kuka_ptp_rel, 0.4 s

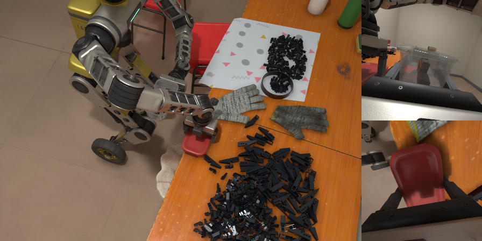R joints -63 144 36 95 -65 53 -50, 468 -238 768, 0 3 -100, 100 0 0, 97. L joints 30 16 -71 101 -36 19 -108, 298 -190 845, 0 -98 21, -100 0 -1, 76. Torso joints 287. Camera 602 -852 1909, -17 49 -86, 93 36 2

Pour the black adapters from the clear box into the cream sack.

R: PTP_REL {A1 1.59, A2 -0.49, A3 0.05, A4 0.84, A5 0.46, A6 1.04, A7 -0.04}
R: GRIP(110.0)
L: PTP_REL {A1 -0.01, A2 0.02, A3 -0.02, A4 0.06, A5 -0.02, A6 -0.03, A7 -0.02}
L: GRIP(60.4)
